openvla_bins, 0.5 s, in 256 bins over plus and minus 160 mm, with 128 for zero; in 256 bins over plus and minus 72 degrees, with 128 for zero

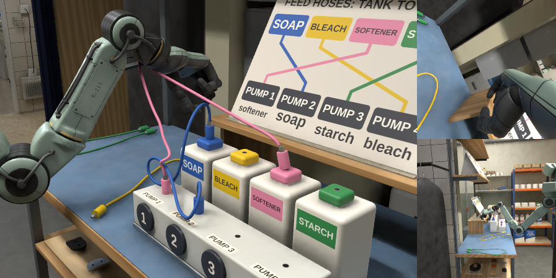R -8 -69 1004, 48 85 23, 50 -47 72, 13, tips 22 33 129, 23 79 130, 8 52 89, -14 49 80. Base. Camera 443, 0 -95 -32

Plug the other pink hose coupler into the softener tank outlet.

119 183 209 118 135 136 28 128 128 128 128 128 128 128 128 128 128 128 128 128 128 128
